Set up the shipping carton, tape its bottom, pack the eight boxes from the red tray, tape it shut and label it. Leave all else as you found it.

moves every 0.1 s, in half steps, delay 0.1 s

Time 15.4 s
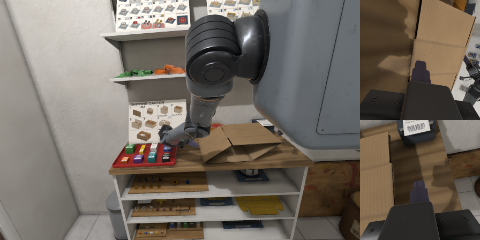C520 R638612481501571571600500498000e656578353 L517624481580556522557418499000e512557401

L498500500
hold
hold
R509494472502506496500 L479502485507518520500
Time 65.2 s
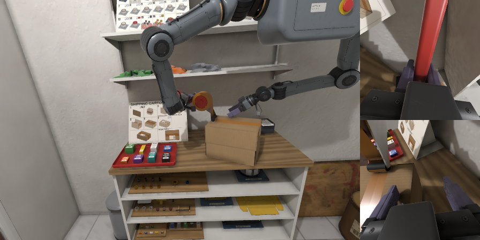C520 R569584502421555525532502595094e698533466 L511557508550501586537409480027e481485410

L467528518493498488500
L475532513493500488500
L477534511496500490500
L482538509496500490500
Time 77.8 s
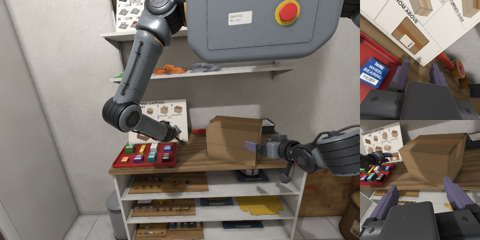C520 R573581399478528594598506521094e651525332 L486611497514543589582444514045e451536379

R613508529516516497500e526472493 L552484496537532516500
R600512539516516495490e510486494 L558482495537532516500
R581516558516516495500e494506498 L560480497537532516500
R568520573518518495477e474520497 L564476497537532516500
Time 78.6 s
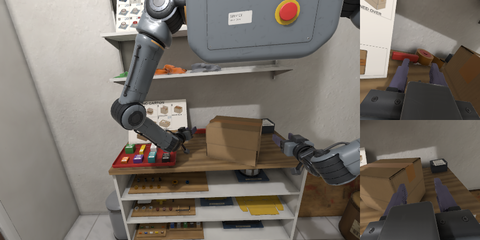C520 R608589427503502600600497497057e649527335 L513601495553500585583478449045e452539391

R518532617520520497500e411570568 L570474497537532516500
R517530607518518495500e412560576 L566476497535528516500
R511520566512512497500 L540486498523518511500
L512496499
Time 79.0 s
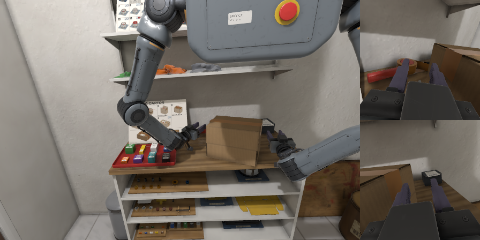C520 R612595451517485598598496483044e630542350 L527596495570486570571504429045e453540402

R502502496
L502502496
hold
hold
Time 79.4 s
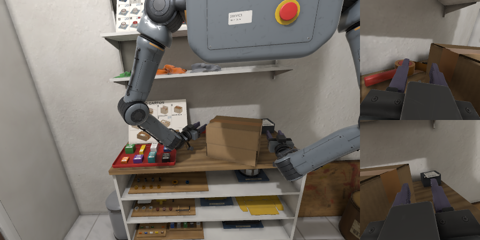C520 R612596452518485597598496482044e627544352 L528596494571486569570505428045e453540404

R500500498 L500500502
L502500504
hold
hold
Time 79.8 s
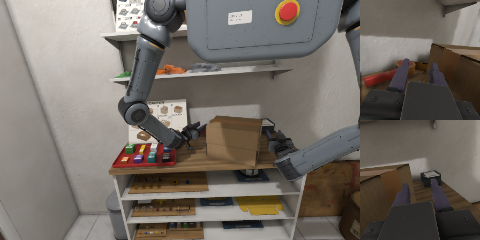C520 R612596452518486597598496482044e627543352 L528596495571486569570505428045e453540404

hold
R486500507 L512500493
R475500511 L525500487500502500500
R469500514500502500500 L531500484
R473498515498502500500 L529496489496502500500
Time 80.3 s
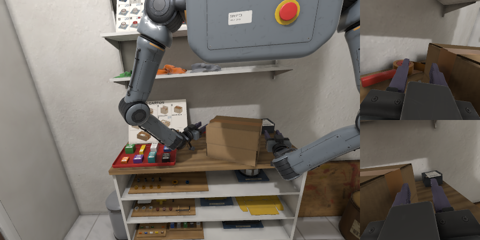C520 R609596453518485597598496482044e625544353 L531596493572486568569505428045e454541403

R487480521484500507500 L520480499482500507500
R499466524469498516500 L510466510469498516500
R499466526459494520500 L513468511461498518500
R497476528457494522500 L511476512457498520500
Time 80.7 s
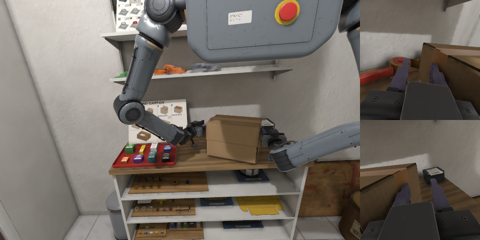C520 R607592457520498598598499480043e632542351 L535592493572499570570501428044e448538402

R497486526457494522500 L511486512457500520500
R497492526455492522500e563476511 L510494510455500518500
R497500524455492522500e557480521 L510502510455498518500
R497506524457494522500 L510506510455498518500
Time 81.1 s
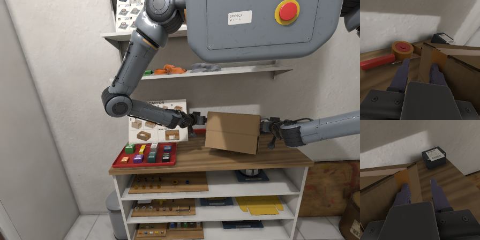C520 R608589462514533593598509482043e647536350 L535589497567532567573489432043e438531405

R493514522457494522500 L508514506455500518500
R493520522455494522500 L506522504455500518500
R493524520457494520500 L508528502455500516500
R491528518459494520500e536488550 L508530500455498516500
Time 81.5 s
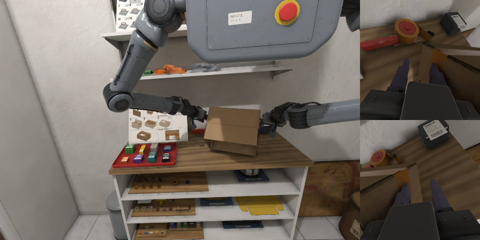C520 R609592467504563577596518480043e656533356 L535592499558562553577479440043e438530415

R491532514461494518500e522496549 L506534498457498516500
R493534512463494516500e494512542 L508536496461500514500
R490540508463494518500e474524549 L504542494461500512500
R490550506459494520500e463532566 L504552492457500514500
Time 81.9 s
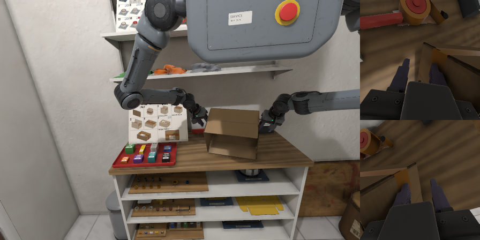C520 R609600470494583555594523476043e660533365 L534600500548582532582472450043e445531427

R494554506459496518500 L502556494457498514500
R498554502465496516500 L498554496463498512500
R504546496473498513500 L486544497472500509500
R519524489 L476522503486500505500
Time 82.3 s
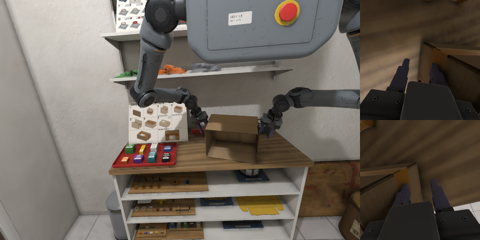C520 R609611471482594529592527472044e652539379 L533612500538592507586468460044e458533440

R527506489504500498500 L472506509502500498500
R516498493526498491500e513492435 L482500507524500491500
R502494498541498486500e497496404 L496496500541500484500
R498492498547500484500e485496399 L500492498547500482500
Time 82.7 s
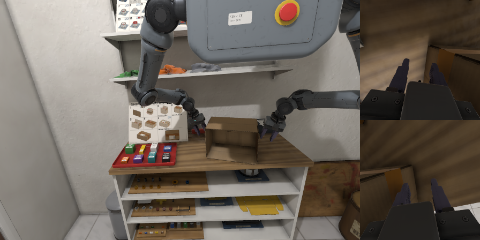C520 R613614470482593532592527473044e653538375 L529614501539592509585468459045e455532439

R502490500549502484500e482496413 L500488502549500482500
R504486504553502481500e485494431 L502484506553498481500
R504486500555502479500 L500484502555498479500
R502484498557502477500 L500484500557500479500
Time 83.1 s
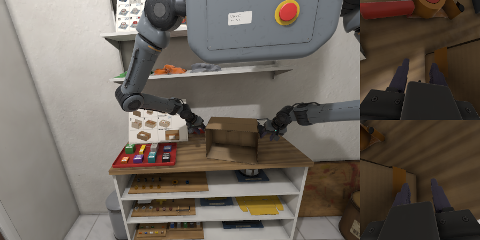C520 R613612470492577563596524482044e650537357 L529612501551576540581473448045e444533422

R502482500557502477500 L498482500557500479500e499508446
R500482498557500479500 L498480498557498479500e512514453
R500482496557500479500 L496480498559498479500
R500480494557502479500 L498482494557498479500
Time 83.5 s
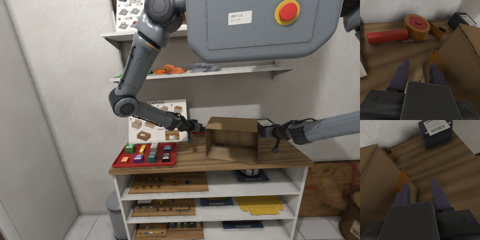C520 R613608470503546589599513490044e643538351 L529608501561545566578484439045e443535410

R498480492557502479500 L498480494557498479500
R496480492557500479500 L498478494557500479500
R496480492557500479500 L498480492557500479500
R496484494539500486500 L498486494539500486500
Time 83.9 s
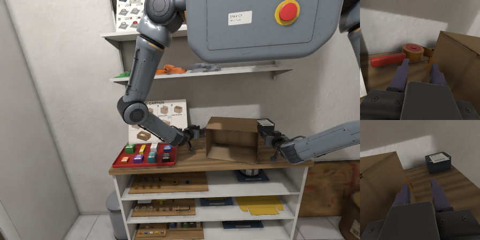C520 R613604468507504600600501493044e631543353 L528604500565504576576498435045e454541405

R496494496516500495500 L502494496516500495500
hold
R500500500
hold
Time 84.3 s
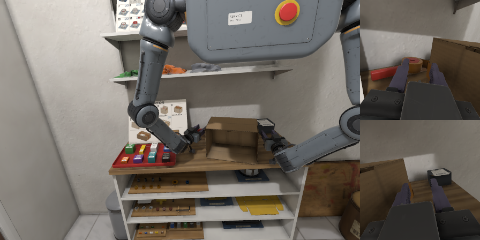C520 R612602467507486599600496492044e623546358 L528602499564486575576505436045e461544405

hold
hold
R502500500
hold
hold
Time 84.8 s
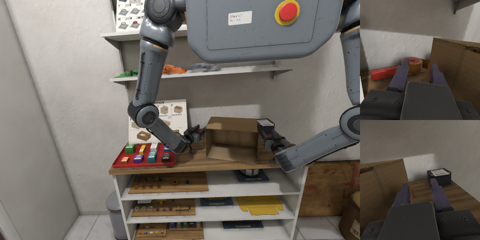C520 R613602467507486599600496492044e623546358 L528602499564486575577505436045e461544405

hold
R486500505 L514500495
R473498511498500500500 L526498491498500500500
R469490514490500502500 L520490495490500502500
R473484513480500507500 L506484502480500507500
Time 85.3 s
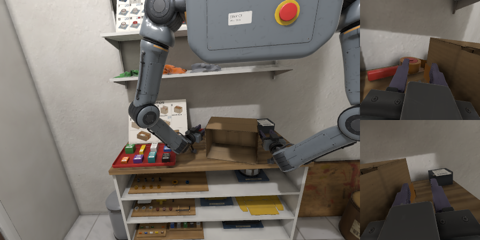C520 R610602468507486599600496492044e622546358 L531602498564486575577505436045e462544405

R473482513467500514500 L492482508467500512500
R469480514457500518500 L486482511457502514500
R467488512455500518500e539484480 L484490511453504516500
R466498510455500518500 L482498507453504518500
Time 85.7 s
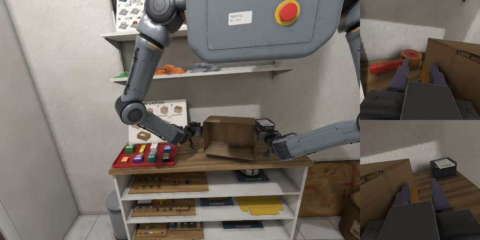C520 R605598471509510599600503491043e630543352 L529598500564510576577496436044e448538403

R466504508453500520500 L482506505453504518500
R464508506453498520500 L482512503451504516500
R464516504453498520500 L482518501451504516500e466466548
R462520502453500520500 L480522499453504516500e477470553
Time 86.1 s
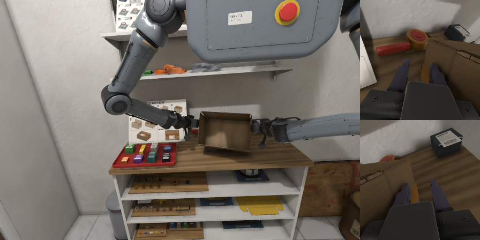C520 R599599472506545589598512487043e633542351 L523599502561544566578484439043e436530409

R460526500453500520500 L478528495453504518500
R460530498455500520500 L478534493453504518500
R462536494455500520500 L480540491451504516500
R460542492453500520500 L475544489451504516500
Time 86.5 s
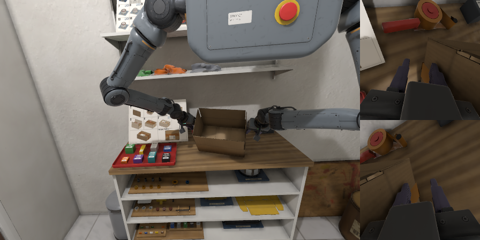C520 R592605472499574568596520480043e631544356 L517605502553572545580475445043e433524420

R457550490453500520500 L473550485451504518500
R459556488455500520500 L473554485453502518500
R469556485459500518500 L475554487459502516500
R479550483467500516500 L474550491465502512500
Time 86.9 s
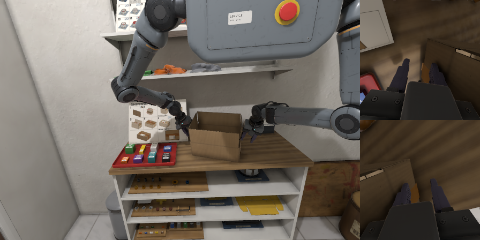C520 R585616469487591539592525471043e618548363 L510616500541590515584469454044e441525433

R501530484482500511500 L470530501478502505500
R521512483 L468508510
R519504487 L478502505
hold
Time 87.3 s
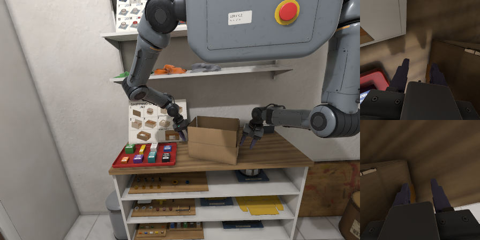C520 R585622466480595525590528467044e608548366 L504623501537593500585466459045e447526442

hold
hold
R502500500
hold
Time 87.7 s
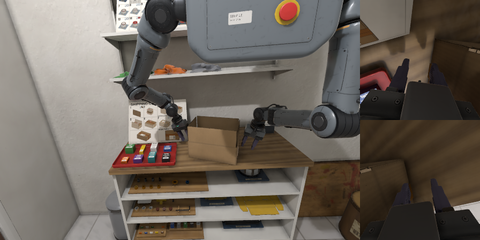C520 R586623465480595525590528467044e608548366 L503623501537593500585467458045e447525442

R512490493500498498497 L482490499
R531474480502492496497 L450472496500498496500
R529464473510478490500 L433460471499496488500
R503462470519458483500 L437460429499494480500
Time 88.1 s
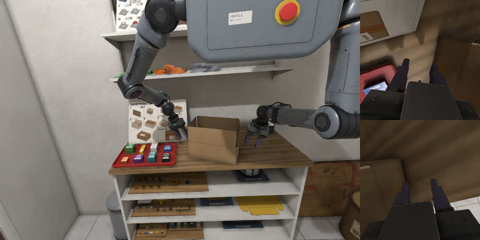C520 R591619463481595525592526472044e608548363 L496619500539592500584465460045e443523440

R480462469523446477489 L445464399499492474500
R473464471525444477500 L449462390501492472500
R471464475525446479494 L449460396501492472500e420424416
R471464475523446479500 L449462398499492472500e433416431
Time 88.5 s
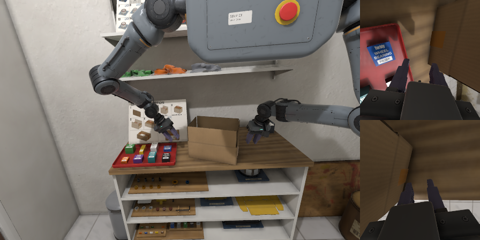C520 R586610456485592535598511514024e627545356 L483610479555584503579450464045e424513422

R471464475523446477494 L451466406499492476500e444408451
R471464473525446477500 L458474418499490484500
R471464473525446477494 L467482436498490496504
R471464473525446477500 L476494451494488508500
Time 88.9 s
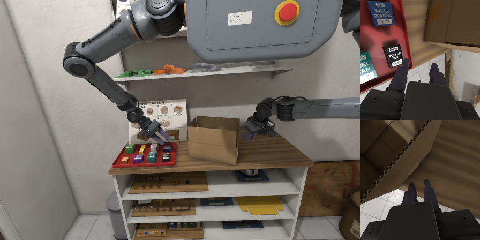C520 R580602451485588545584488553012e648539361 L472604460565575506573439470045e411494410

R471464473525444477496 L483506475493486520511
R471464473523444477500 L490518494492486534500
R469462473523446477494 L496526510488486547519
R467462474525446477500 L501532522487484555500
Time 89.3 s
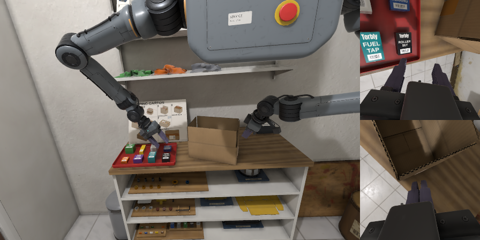C520 R573594445479582553551463577000e659534368 L469606455548587507587454482062e409487410

R473472477521454481500 L503534530487484559507
R487486489 L508534532485484561500
R498496498502494498500 L507526530488488549500
L505510518495496526500
